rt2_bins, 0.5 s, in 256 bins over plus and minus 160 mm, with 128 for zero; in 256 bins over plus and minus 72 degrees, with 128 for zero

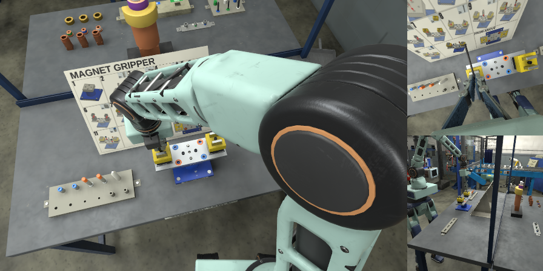R 383 274 187, 14 3 -99, 24 -97 0, 4. Base. Camera 87 145 824, 46 1 -89, 1 -100 0

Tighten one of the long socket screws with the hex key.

0 128 128 126 128 128 128 222 128 128 128
